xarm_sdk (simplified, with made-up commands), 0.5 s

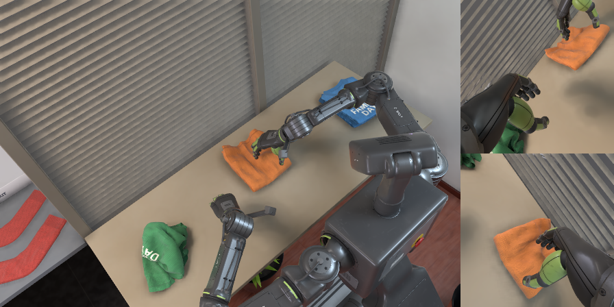R 470 0 83, -1 0 -100, 90 44 -1, 76, tips 15 2 125, 21 94 126, 4 94 125, -12 94 122, -28 95 107. L 377 251 114, 19 0 -98, -92 35 -17, 51, tips 15 -14 124, 21 -80 125, 4 -80 126, -13 -80 122, -28 -82 109. Base. Camera -213 561 1290, 52 -31 -79, -63 -77 -12
right.set_servo_cartesian([470.1, -0.4, 82.8, -179.6, -0.5, 116.4])
right.set_gripper_position(677)
right.move_thumb(15.4, 2.3, 124.8)
right.move_index(20.8, 93.6, 125.7)
right.move_middle(4.0, 93.8, 125.2)
right.move_ring(-12.2, 94.1, 121.8)
right.move_little(-27.9, 95.1, 107.0)
left.set_servo_cartesian([377.2, 250.8, 114.3, -170.0, 3.9, -109.9])
left.set_gripper_position(450)
left.move_thumb(14.9, -14.1, 124.1)
left.move_index(21.2, -79.9, 125.3)
left.move_middle(4.0, -80.0, 125.5)
left.move_ring(-12.7, -80.0, 121.8)
left.move_little(-27.8, -82.5, 109.2)
base.move(0.0, 0.0, 0.0)

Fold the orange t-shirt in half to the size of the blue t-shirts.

right.set_servo_cartesian([455.5, -2.1, 85.8, -179.9, -0.6, 137.3])
right.set_gripper_position(600)
right.move_thumb(15.4, 8.1, 124.8)
right.move_index(20.7, 89.0, 125.7)
right.move_middle(4.1, 89.8, 125.2)
right.move_ring(-12.1, 89.9, 121.8)
right.move_little(-27.9, 91.8, 108.5)
left.set_servo_cartesian([377.3, 251.2, 114.4, -169.9, 4.0, -109.9])
left.set_gripper_position(453)
left.move_thumb(14.7, -14.6, 124.1)
left.move_index(21.1, -79.5, 125.3)
left.move_middle(4.0, -79.9, 125.5)
left.move_ring(-12.7, -79.4, 121.9)
left.move_little(-27.8, -82.5, 109.1)
